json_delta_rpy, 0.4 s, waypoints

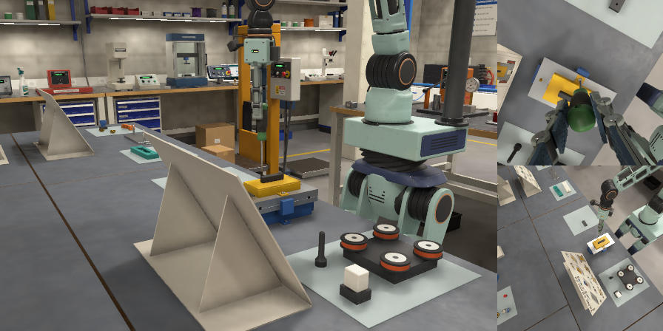R 414 -104 280, 0 0 -100, -75 -67 0, 31. Base. Camera 1078 878 442, -52 -81 -26, -84 54 0

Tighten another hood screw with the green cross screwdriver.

{"arm": {"position": {"x": 2.9, "y": 4.9, "z": 0.1}, "rotation": {"roll": 0.0, "pitch": 0.1, "yaw": 53.7}, "grip": 0.00}, "base": {"forward": 0.0, "left": 0.1, "turn_left": 0.0}}
